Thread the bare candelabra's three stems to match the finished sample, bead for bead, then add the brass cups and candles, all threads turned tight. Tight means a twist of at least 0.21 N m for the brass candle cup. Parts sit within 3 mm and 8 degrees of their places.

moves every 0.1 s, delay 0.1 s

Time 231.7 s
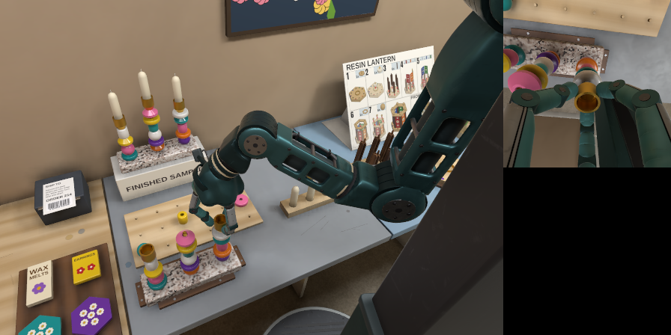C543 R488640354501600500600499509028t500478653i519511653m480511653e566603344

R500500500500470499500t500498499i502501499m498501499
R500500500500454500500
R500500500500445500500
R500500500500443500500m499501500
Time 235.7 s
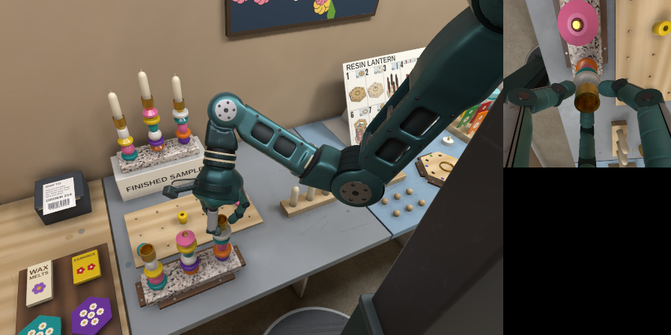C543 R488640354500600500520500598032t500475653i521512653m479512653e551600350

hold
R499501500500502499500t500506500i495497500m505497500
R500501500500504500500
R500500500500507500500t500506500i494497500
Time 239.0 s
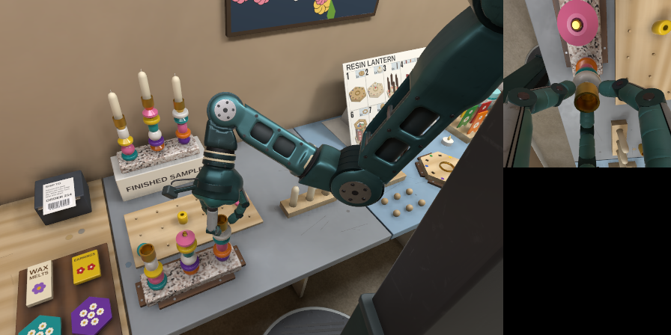C543 R487640354500600501521499598029t500478653i520512652m480512653e551600350

R500501500500507500500i496498500m501499499
R500500500500513500500t500500499i498499500
R500500500500530500500t500506497i495497497m508495496
R500501501500547500500t500511496i489494495m514492494
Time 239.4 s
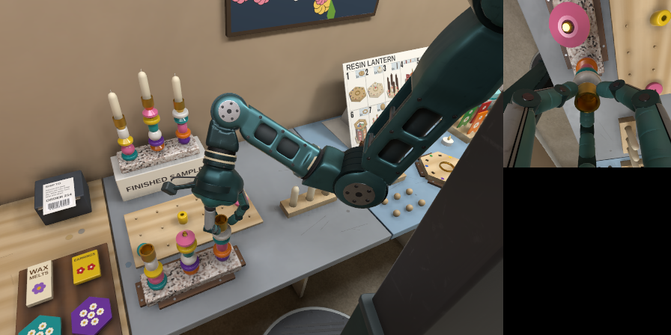C543 R487640354501600501543499590027t500479653i518511653m480511653e554601349

R501500500500555500500t500511496i489494494m515491494
R501500500501557500500t500511495i488493494m515491493
R501500500501557500500t500513494i487492493m516490492
R500500500500553501500i486492492
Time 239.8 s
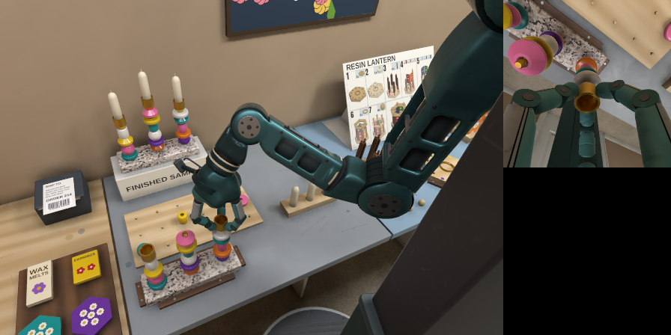C543 R487640354502600500595498531024t500480652i518510652m482511653e564603345

R500500499500534501500
R500499499501513501500i486492493
Rt500511496i488493494m514491493
Rt500510496i489494495m513492494
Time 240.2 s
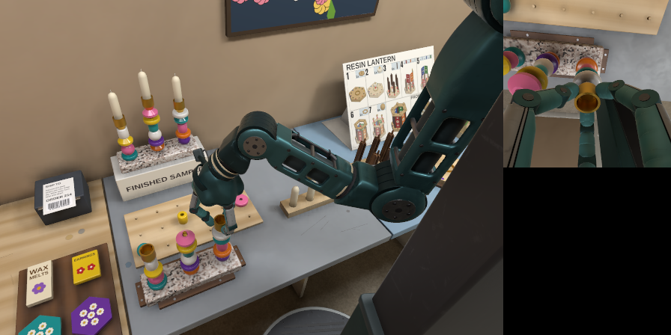C543 R487640354501600500600499501024t500480652i518510652m482511653e566603344

Rt500507497i492496496m509494496
R500500499500499500500t500502499i497498499m503498499
R500500500500497500500t500499500i500500499m499500500
R500500500500493500500t500499500i501500500
R500500500500487500500t500498500i501501500m499501500
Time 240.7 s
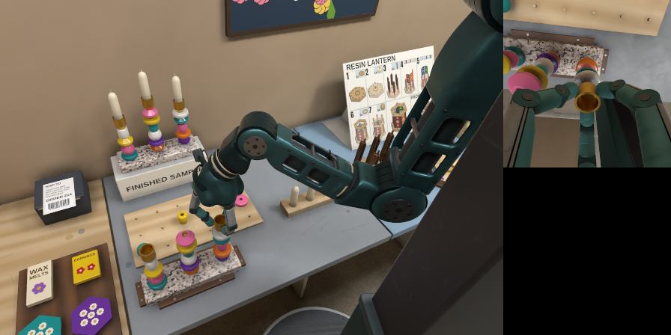C543 R487640354500600500600500504027t500479653i519511652m480511653e566603344

R500500500500470499500t500498500i502501500m498501500
R500501500500453499500
R500500500500444500500
R500500500499443500500t500499500
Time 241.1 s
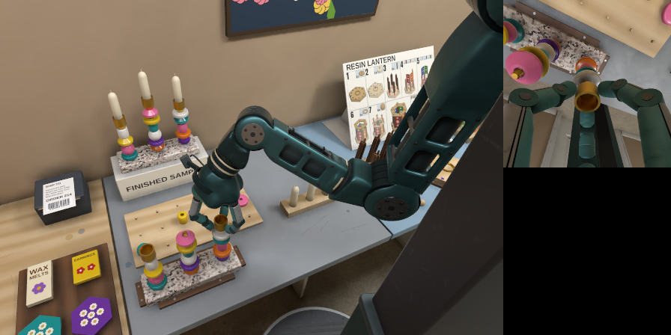C543 R488640354501600501580499560032t500476653i521512652m479512653e561603346

R499500501499443500500m500500499
R499500501500446500500
R499500500500465500500
hold
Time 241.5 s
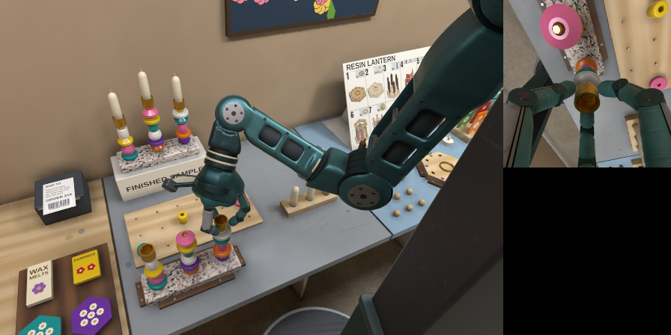C543 R487640354499600501521499598032t500476653i521512652m479512652e551600350

hold
R501499500
Rt500504499i498499500m502499500
R500500500500502500500t500506499i496498500m504498500
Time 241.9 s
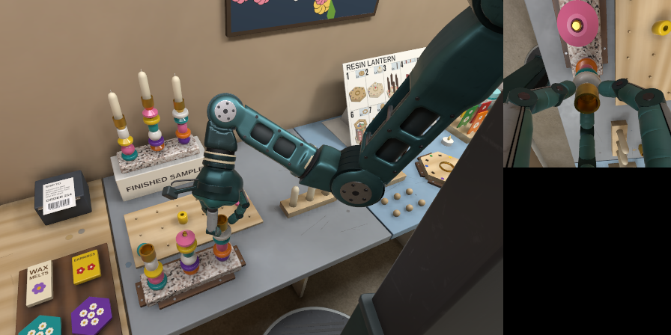C543 R487640354500600501520499598032t500476653i521512652m479512652e551600350

R500500500500503500500t500506500
R500500500500507500500t500499500i496498500m500500501
R500501501500513500500t500502499i497498499m503498499
R501501501500530500500t500507496i492495495m510494495
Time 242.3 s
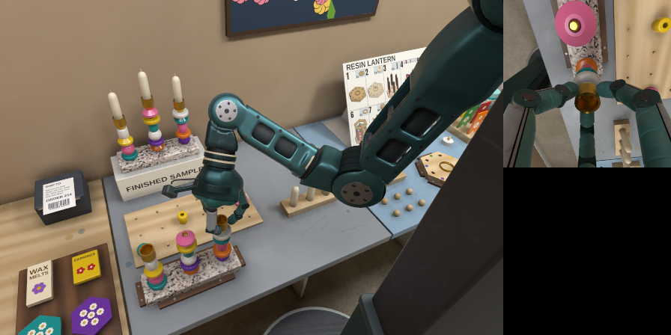C543 R487640354500600501530499595028t500478653i518511653m480512653e553601350

R501500500500547500500t500512495i488493493m514492492
R501500500500555500500t500510496i490494495m511493494
R501500500500557500500t500510496i489494495m512493494
R501499500500558500500t500512495i488493494m513492494
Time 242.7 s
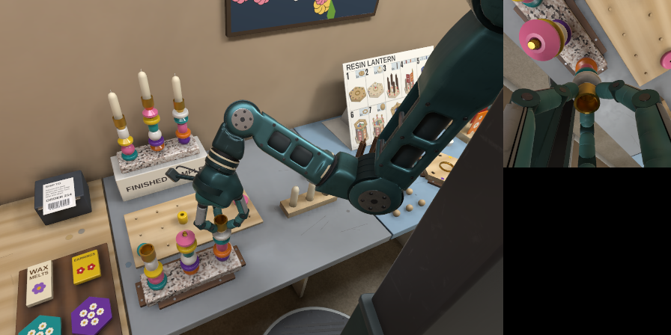C543 R487640354502600500587499550025t500479652i518510652m481511652e562603346

R501499499501554501500i487492493m514492493
R500499499501534501500
R500499499500513501500
hold
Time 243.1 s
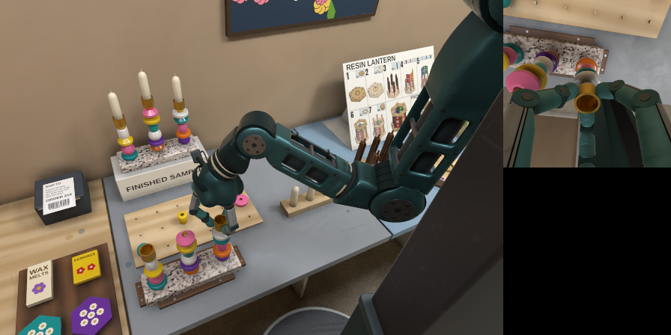C543 R487640354501600500600499502024t500480652i518510652m482511652e566603344

hold
R500499499501499500500t500509496i490494495m510493495
R500499499501497500500t500503499i497498499m504498499
R500499499500493500500t500499500i501500500m499500500
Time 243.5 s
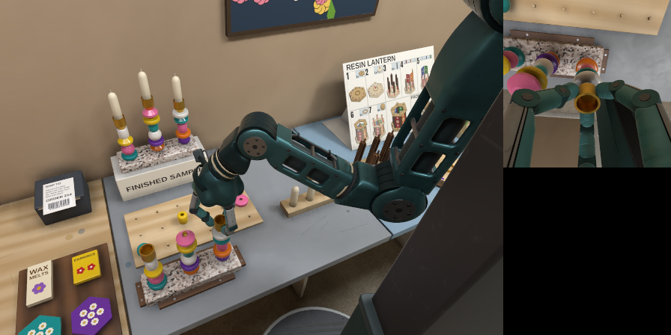C543 R487640354501600500600499502025t500480652i518510652m481511652e567603344

R500499500500487500500t500499500m499501500
R501500500500470499500t500498500i501501500m498501500
R500500500500453499500
R499500500500445500500
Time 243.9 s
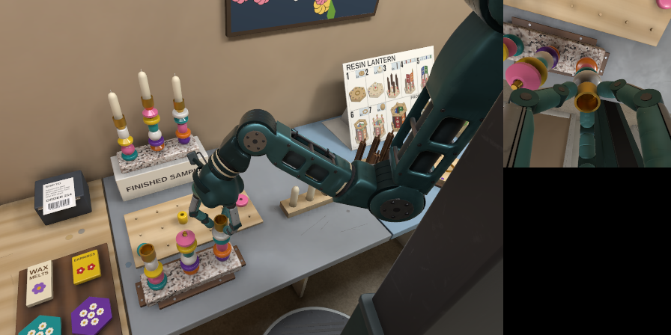C543 R488640354501600501590498543030t500477653i520512652m480512652e564603345

R499500501499443500500i500500499
R500500501499442500500
R500499500499446500500
R500499500500466500500
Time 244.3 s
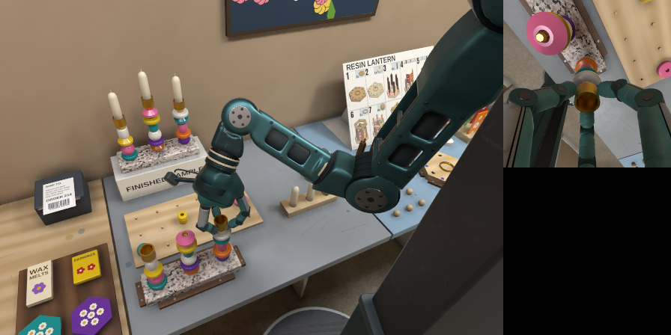C543 R488640354500600501531499595030t500477652i520512652m479512652e553601350

R499499500500487500500
R500500500t500499500
Ri501500501
R501500500500501499500t500503500i500500501m502499500
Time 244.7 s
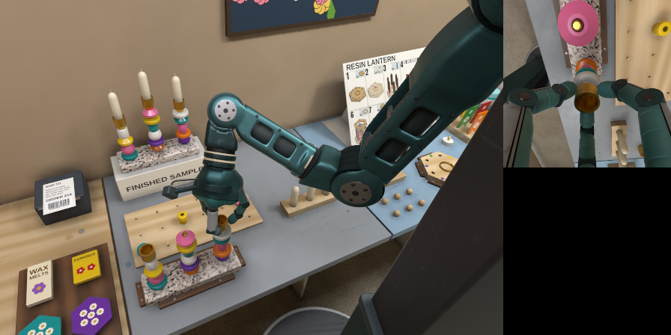C543 R488640354500600501519499598031t500476652i520512652m479512652e551600350

R500500500500502499500t500505500i497498501m504498500
R499500500500504500500t500505500
R500500500500507500500t500499500i496497500m504497500
R500500500500513500500t500503498i496498498m504497498
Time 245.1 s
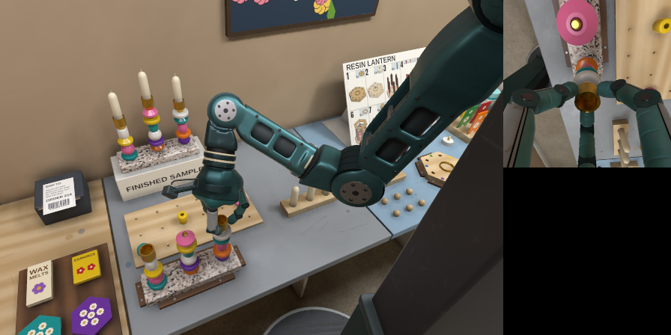C543 R487640354500600501523499597027t500479653i519511653m481511653e552601350

R500501501500530500500t500508496i491495495m510494495
R500501500500547500500t500514494i486492492m515491491
R500500500501556500500i486492493m515491492
R501500500501557501500m515491492
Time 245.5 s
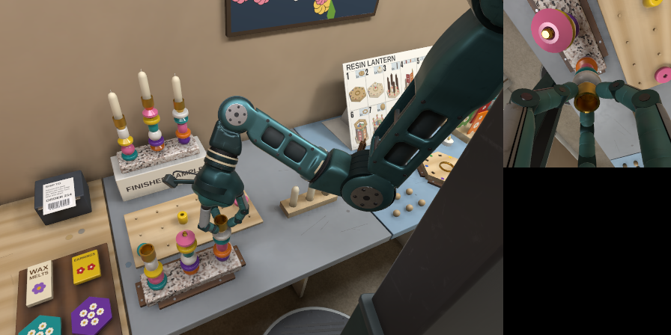C543 R487640354502600500575498566024t500480652i518510652m482510652e560602347

R501500500501557501500
R500500500500553501500
R500500500500534501500
R500499500500513501500
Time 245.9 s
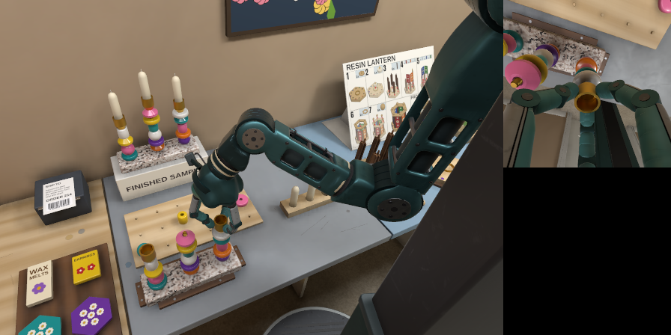C543 R487640354501600500600499506024t500480652i518510652m482510652e566603344

hold
hold
R500500500500498500500t500509497i490494495m511493495
R500500500500496499500t500503499i496498499m504498499
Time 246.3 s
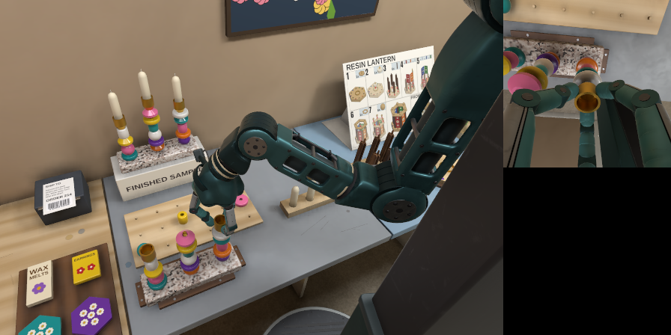C543 R487640354500600500600500501024t500480652i518510652m482510652e567603344

R500500500500493499500t500499500i501500500m499500500
R500500500500487500500t500499500i501501500
R500500500500470500500t500498499i502501499m499501499
R501500500500453500500t500498500m498501500
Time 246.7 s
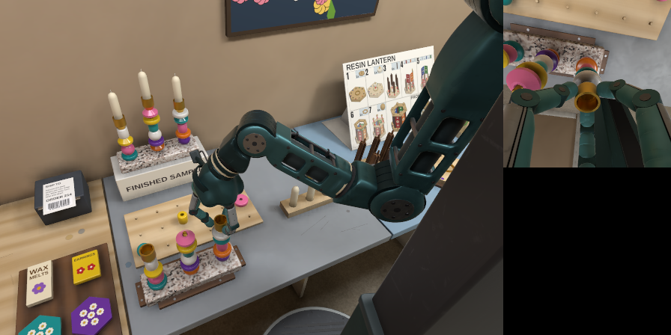C543 R488640354501600500597499525029t500477653i520511652m480511652e565603345

R500500500500445500500i501501500m498501500
R500500500500443500500t500499500
R499500500500443500500
R499500500499446500500
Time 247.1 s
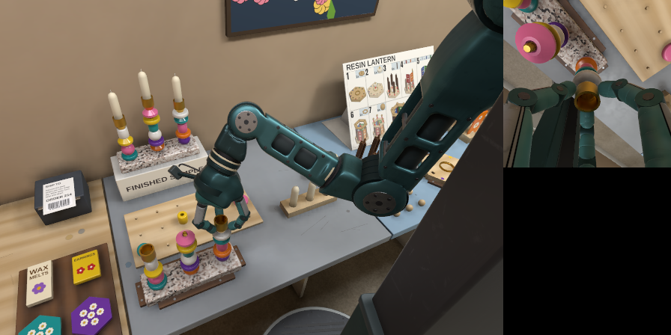C543 R488640354500600501558499582032t500476652i521512652m479512652e556602348

R499500500499466499500
R500500500500487499500
Rt500499500i501500500
R501500500500500500500
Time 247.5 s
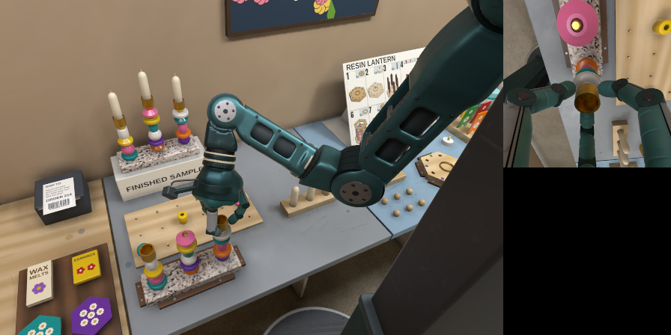C543 R487640354500600501520499598032t500476652i521512652m479512653e551600350

hold
Rt500502500i498499500m503499500
R499500501500502500500t500505500i496498500m504497500
R500500501500504500500
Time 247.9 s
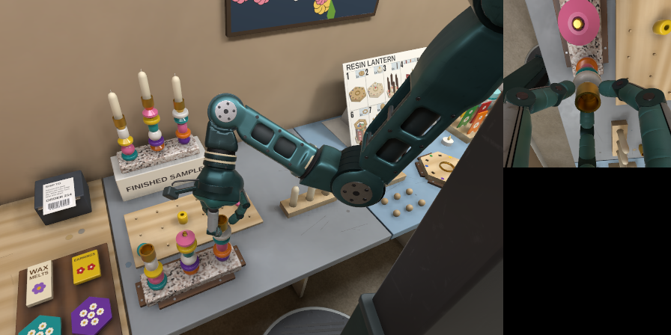C543 R487640354500600501521499598030t500477652i520512652m480512653e551600350

R500500500500507500500t500505500i496498500m501500500
R500500500500513500500t500501499i499499499m502499499
R500500500500530500500t500505498i493496497m508496497
R500500501500547500500t500509496i488493494m514492494
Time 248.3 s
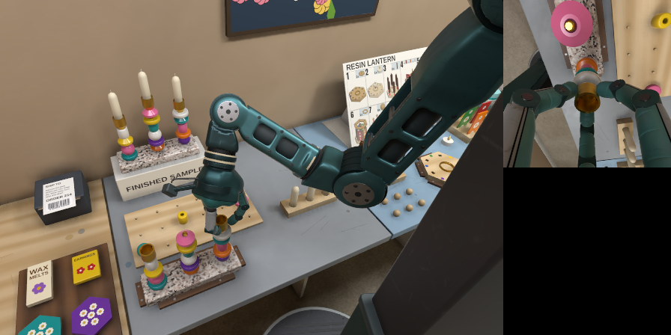C543 R487640354500600501535499594027t500478653i519511653m480511653e554601349

R501500500500555500500
R501500500501557500500t500510496i488493494m514492493
R500500500501557500500t500511495i487492493m515491492
R500500500500553501500t500512495i486492493
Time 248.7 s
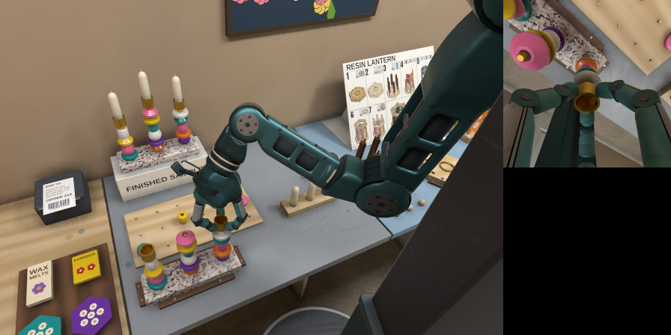C543 R488640354502600500591498540025t500479652i518510652m482510653e564603345

R500499500500534502500
R500499499500513501500
Rt500509496i488493494m513492493
Rt500507497i490494496m511493495
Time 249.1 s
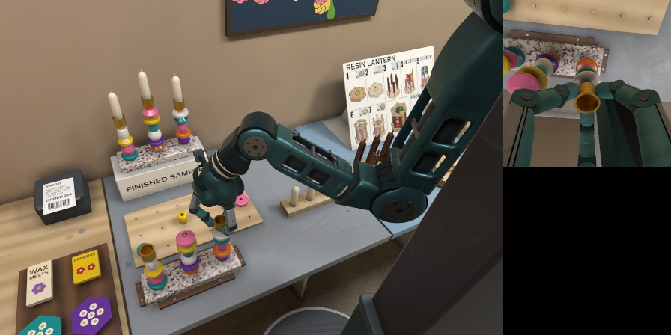C543 R488640354501600500600499501025t500480652i518510652m482511653e567603344

hold
Ri490494495
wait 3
R500499499500499500500t500504499i495497498m506497498
R500499499500497500500t500501500i500500501m501500500
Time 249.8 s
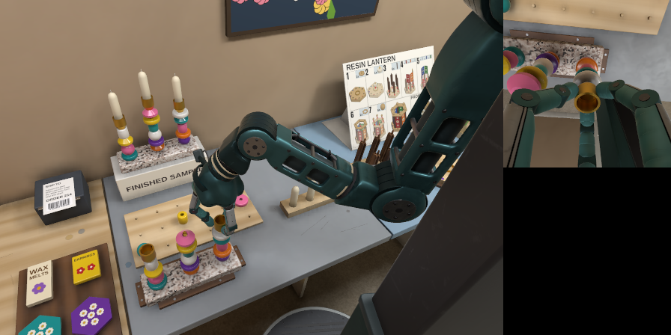C543 R488640354501600500600499501025t500479652i518510652m482511653e567603344

R500499499500493500500t500499500i501500500m499500500
R500500499500487500500t500498500i501501500m499501500
R501500500500470500500t500498499i501501499m498501499
R501500500500453500500t500498499
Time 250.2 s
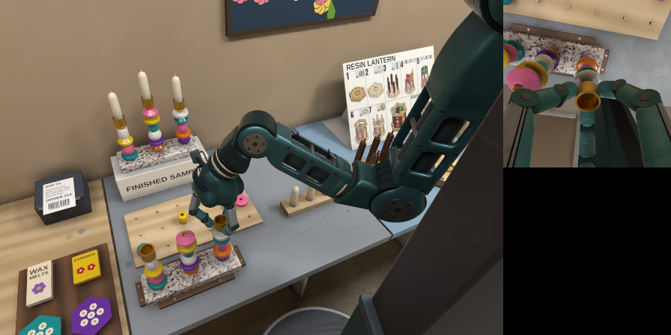C543 R488640354501600500599499516029t500477653i520512653m481511653e565603345

R499500501500445500500m498501500
R499500501500443500500t500499500
R499500500500442500500t500500501
R499500500500446500500i501500500
